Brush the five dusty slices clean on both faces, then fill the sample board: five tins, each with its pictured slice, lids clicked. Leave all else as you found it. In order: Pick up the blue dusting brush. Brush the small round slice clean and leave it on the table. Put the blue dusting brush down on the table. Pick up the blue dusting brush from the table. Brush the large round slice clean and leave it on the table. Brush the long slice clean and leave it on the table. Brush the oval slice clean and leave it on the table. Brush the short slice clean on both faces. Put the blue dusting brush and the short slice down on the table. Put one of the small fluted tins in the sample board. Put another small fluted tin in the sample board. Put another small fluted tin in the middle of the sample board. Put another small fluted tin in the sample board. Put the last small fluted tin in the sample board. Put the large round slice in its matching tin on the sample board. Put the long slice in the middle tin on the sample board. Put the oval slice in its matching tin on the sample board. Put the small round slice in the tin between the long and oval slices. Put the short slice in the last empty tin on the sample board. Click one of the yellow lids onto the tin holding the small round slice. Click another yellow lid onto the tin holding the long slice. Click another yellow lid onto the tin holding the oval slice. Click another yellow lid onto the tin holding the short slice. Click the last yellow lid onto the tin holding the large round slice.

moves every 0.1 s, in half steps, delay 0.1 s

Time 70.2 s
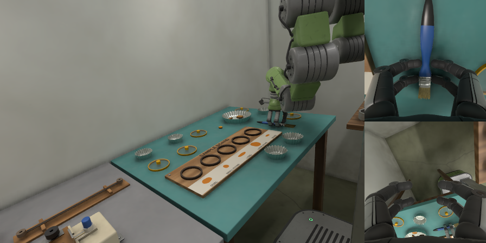C518 R682565578503600501542500409046t518469631i518531630m482531631r482469631e669528506 L609607502500600500572500570014t518517631i518486630m482480631r482520631e593552427

Lt500501500i500501500m500501500r500499500
Lt500499498i500504497m500505498r500494497
Lt500496497i500508495m500509496r500490496
L500498498t500494496i500509494m500511495r500489495
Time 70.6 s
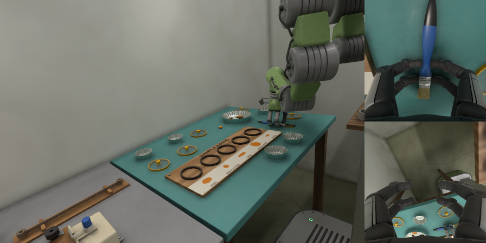C518 R682565578503600501542500409046t518469631i518531630m482531631r482469631e669528506 L609607502500600500572500570011t518516630i518488630m482481630r482519630e593552427

L500490498i500509495m500510496
L500478498m500509496
L500456498
L500436498
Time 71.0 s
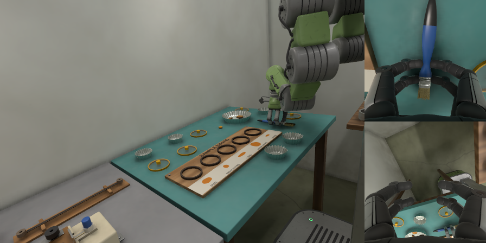C518 R682565578503600501542500409046t518469631i518531630m482531631r482469631e669528506 L609604502500600500572500570010t518515630i518489630m482482630r482519630e593552427

L500422498
L500422498
L500448498
hold
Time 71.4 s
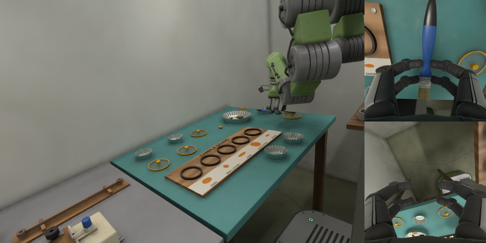C518 R682565578503600501542500409046t518469631i518531630m482531631r482469631e669528506 L609589503501600501572499570010t518515630i518488630m482482630r482519630e594546429

hold
hold
R458506485502496500500t500503500i500495500m500495500r500505500 L456482495522486504500
R414516473502490498500 L412464493546472509500
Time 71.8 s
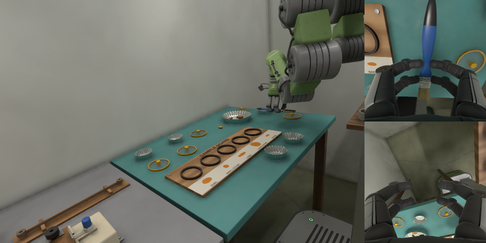C518 R682565578503600501542500409046t518469631i518531630m482531631r482469631e669528506 L609588503500600501571499570010t518515630i518489630m482482630r482519630e594545429

R392520465502488498500t500506500i500495500m500495500r500505500 L392454489556466511500
R392520465502488498500t500505500i500495500m500496500r500505500 L392454489556466511500
R396524467500488500500m500497500 L394456493556466511500
R396524471500490500500t500502500 L396456495558464511500
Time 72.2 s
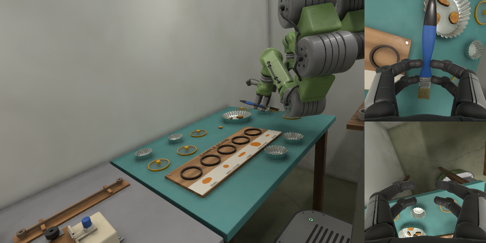C518 R660569572504600503549500413033t518475631i518525630m482525631r482475631e663533499 L586578502489592538554473580010t518515630i518488630m482482630r482519630e590551411

R396524471500490500500t500500499i500497499m500496499r500503499 L396456497558464511500
R396524469502488500500t500499500i500499500m500499500r500501500 L394456495558464513500
R396522469502488500500t500500499i500497499m500497499r500503499e480506486 L394458495558466513500e515504452
R394522469502488500500t500501500i500501500m500501500r500499500e488494492 L394458495558466511500e535504442
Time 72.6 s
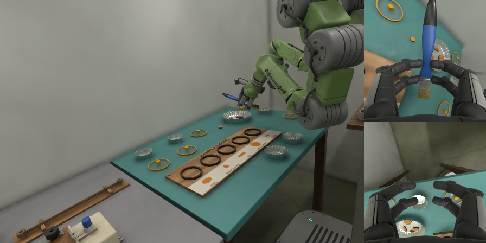C518 R638575566505600504556500417030t518476630i518522630m482522630r482478630e659537495 L564569502470569566537445575010t518515630i518488630m482482630r482519630e592555393

R394522469500488500500 L396458495560466511500
R396522469500488500500i500502501 L396458495560464513500
R396522469502490500500i500501501 L396458499558464513500
R394524471502490500500 L400460499554466511500
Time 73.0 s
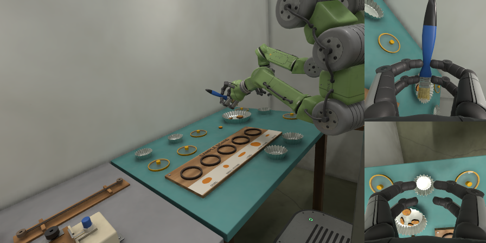C518 R616580559507600505563500422030t518477630i518523630m482522630r482477630e654537494 L541559502448536577525420554010t518515630i518488630m482482630r482519630e600556384

R396522471502488502500 L438474499536478506500
R396522471500488502500
R396522469500488500500 L498498498
R396522469502488500500
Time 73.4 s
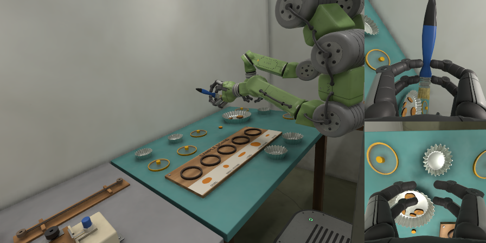C518 R594585553507600506569500428030t518477630i518523631m482523630r482477630e645540496 L530555502437518576522411540010t518515630i518488630m482482630r482519630e602559386

R396522469502488500500
R396524471502490502500
R404530475502492502500
R418536477
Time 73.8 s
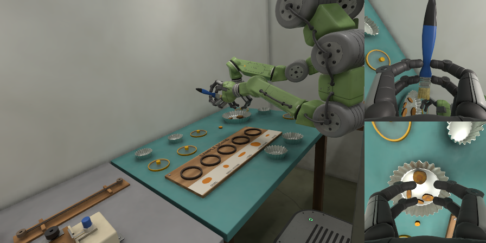C518 R572590547508599508575500433030t518477630i518523631m482523630r482477630e632540499 L530555502437518575523411540010t518515630i518488630m482482630r482519630e602559386

R448526485
R476512494 L502498500
R494502498
hold
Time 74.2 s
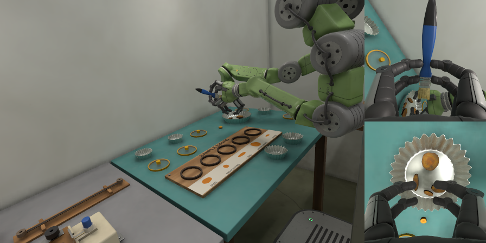C518 R562595544507599508575500434030t518477630i518523631m482523630r482477630e624540500 L530555502437518575522411540010t518515630i518488630m482482630r482519630e602559386

hold
hold
hold
hold
R504498502 Lt500496498
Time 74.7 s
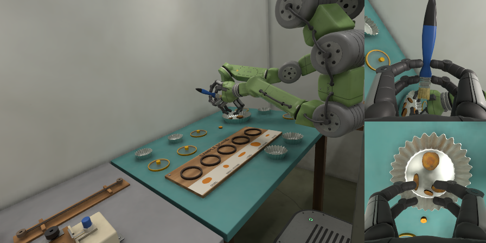C518 R562595544507599508575500434030t518477630i518523631m482523630r482477630e624540500 L530555502437518575523411540010t518515630i518488630m482482630r482519630e602559387

hold
hold
R502500500
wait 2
Rt500505500i500495500m500495500r500504500
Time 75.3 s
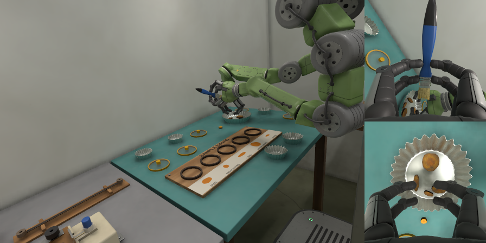C518 R562595544507599508575500434030t518477630i518523631m482523630r482477630e624540500 L530555502437518575523411540010t518515630i518489630m482482630r482519630e602559387

hold
Ri500495500r500504500
Rt500503500i500495500m500495500r500504500
Ri500495500m500495500r500504500
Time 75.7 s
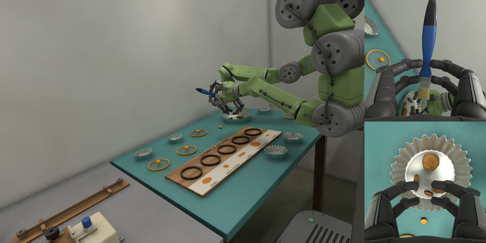C518 R562595544507599508575500434021t518482630i518518631m482518630r482481630e624540500 L530555502437518575523411540010t518515630i518489630m482482630r482519630e602559387

Rt500502500i500495500r500504500
Rt500503500i500495500m500495500r500504500
Rt500503500i500495500m500495500r500504500
Rt500504500i500495500m500495500r500504500
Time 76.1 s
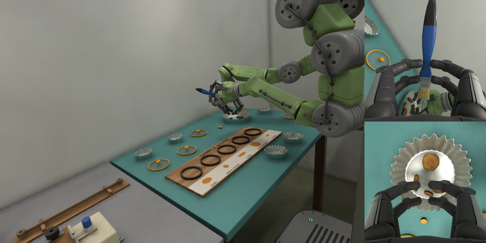C518 R562595544507599508575500434012t518485630i518513631m482513630r482485630e624540500 L530555502437518575523411540010t518515630i518489630m482482630r482519630e602559387

Rt500504500i500495500m500495500r500504500
Rt500504500i500495500m500495500r500504500
Rt500504500i500495500m500495500r500504500
Rt500504500r500504500
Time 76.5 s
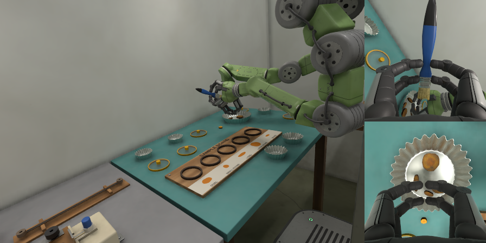C518 R562595544507599508575500434001t518489631i518507631m482507630r482490630e624540500 L530555502437518575523411540010t518515630i518489630m482482630r482519630e602559387

Rt500504500r500505500
R516498504496514504500t500505500r500505500
R538498514490538514500t500501499i500496498m500497499r500502499 Li500510494
R556498521486556520500t500502498i500495497m500495497r500503497
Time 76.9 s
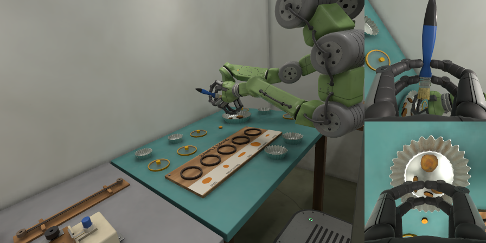C518 R564595545505600506570501429000t518493631i518506632m482506631r482493631e625541500 L530555502437518575522411540010t518515630i518489630m482482630r482519630e602559387

R562498523486564522500m500495497r500504497
R554512519488554518500r500504498
R534536510492534512500m500496498
R516546504496516504500
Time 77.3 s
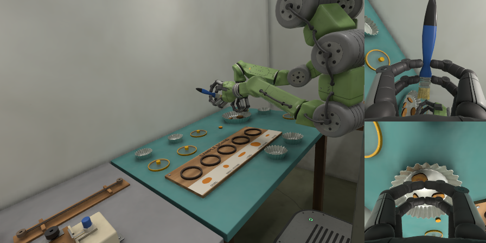C518 R575597549491600497537501407000t518493631i518505631m482505631r482493631e636547501 L530554502437518576523411540010t518515630i518489630m482482630r482519630e602559387

R504538502
R500520500t500502499i500497498
Rr500503498
R492500498i500495497m500495497r500505497
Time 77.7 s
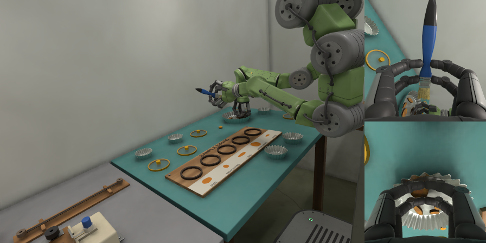C518 R576604550490599496533500406000t518493630i518505631m482505631r482493631e638550500 L530555502437518575522411540010t518515630i518489630m482482630r482519630e602559387

R474500502t500503499i500494497m500494497r500506497
R468500504t500504498
R480500502
R494500498500500502500
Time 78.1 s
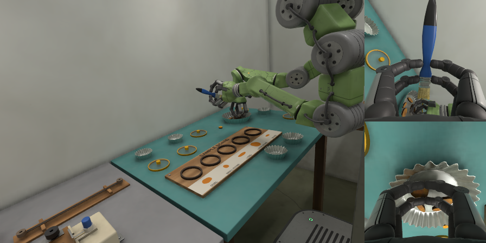C518 R571604550491600496533500406000t518493630i518505631m482505631r482493630e635549502 L530555502437518575523411540010t518515630i518489630m482482630r482519630e602559387

hold
hold
R504472498
R502446500500496500500
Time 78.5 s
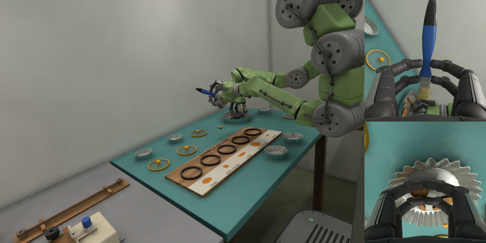C518 R571603550490599496533500406000t518493630i518505631m482505631r482493630e635549502 L530555502437518575523411540010t518515630i518489630m482482630r482519630e602559387

R498452506500474500500
R498478506500448500500
R498492508500434500500
R496496510500432500500
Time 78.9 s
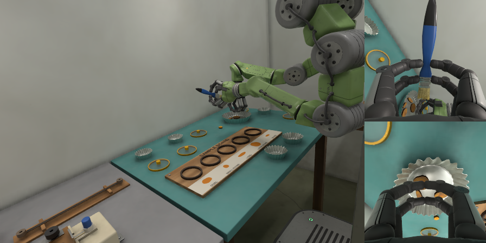C518 R571596551491599494555500417000t518493630i518505631m482505631r482493630e634545504 L530555502437518575523411540010t518515630i518489630m482482630r482519630e602559387

R496498510500432500500
R496496510500430500500
R498498508500430500500t500502499i500496498m500496498r500504498
R498502508500434500500t500501499m500497498r500503498
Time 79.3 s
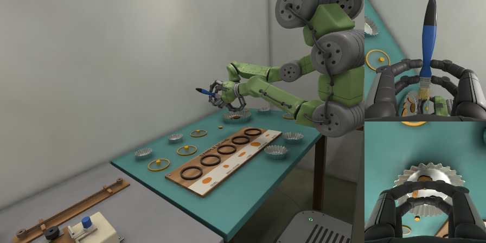C518 R570595553495599490588500453000t518493630i518505631m482505631r482493630e630541507 L530555502437518575523411540010t518515630i518489630m482482630r482519630e602559387

R498522506500454502500i500497498
R500542502500474502500
R502542500502490500500
R502526500m500497498r500503498
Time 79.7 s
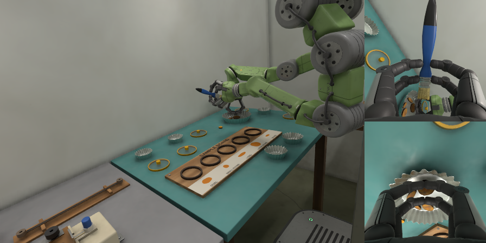C518 R569601554498599489598500481000t518492630i518505631m482505631r482492630e628539510 L530555502437518575523411540010t518515630i518489630m482482630r482519630e602559387

R502510500
R500502494t500501499
R498500470
R497498450m500498498r500502498
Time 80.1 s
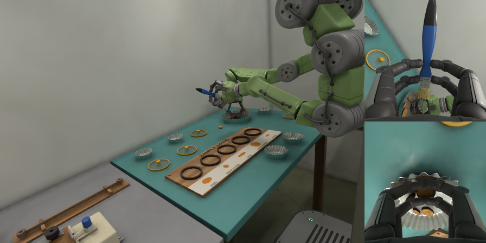C518 R569604554498599490598500481000t518492630i518505631m482505631r482492630e628540509 L530555502437518575523411540010t518515630i518489630m482482630r482519630e602559387

R498498460
Rr500502499
hold
Ri500498498
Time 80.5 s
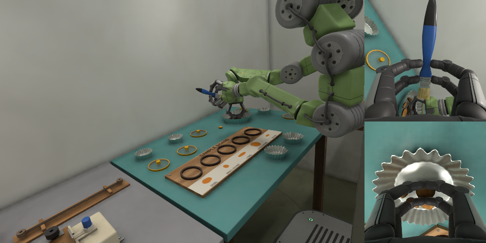C518 R569604547498599490598500481000t518492630i518505631m482505630r482492630e630542505 L530555502437518575523411540010t518515630i518489630m482482630r482519630e602559387

hold
R502478498t500498500i500501500m500501500r500499500
R502444498t500488502i500513501m500513501r500488501
R502436498504512498500t500478502i500525501m500525501r500477501
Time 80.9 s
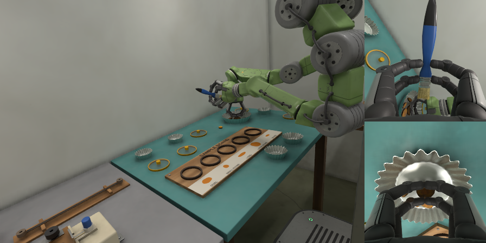C518 R569601548498599490598500481000t518491630i518506630m482506630r482491630e629542505 L530555502437518575523411540010t518515630i518489630m482482630r482519630e602559387

R506454498510532492500t500478501i500526500m500526500r500477500
R510478498514552486500m500518500
R510494500518564484500i500508499
R512504500520568482500m500502500r500498500
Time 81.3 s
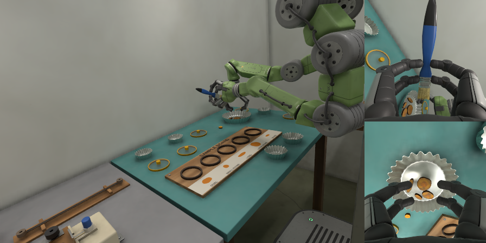C518 R570592548503600498589497455048t518467632i518531631m482532631r482468631e629540503 L530555502437518575523411540010t518515630i518489630m482482630r482519630e602559387

R512506502522568480500
R510506502522568482500t500501499
R510506502520564484500i500499500r500501500
R510504500516548488500t500501499
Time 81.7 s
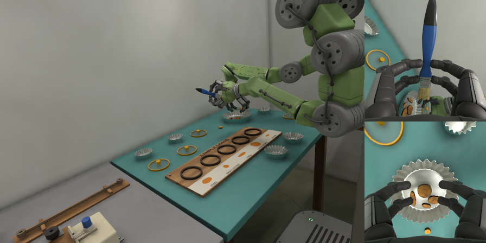C518 R572594549517598508557497418049t518467631i518533630m482533631r482467631e626541501 L530555502437518575523411540010t518515630i518489630m482482630r482519630e602559387

R506500500510526492500
hold
R502498500500502500500
hold
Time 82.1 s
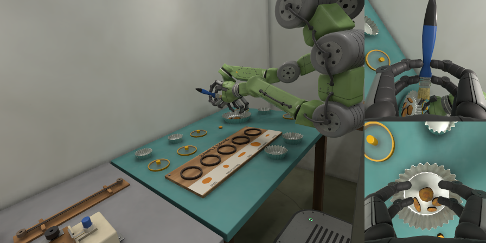C518 R573594549524597511541500409048t518468631i518532630m482533631r482468631e624540501 L530555502437518575523411540010t518515630i518489630m482482630r482519630e602559387

hold
R502500498500500500500t500503500i500497500m500496500r500503500
Rt500505500i500495500m500495500r500505500
Rt500504500i500495500m500495500r500505500
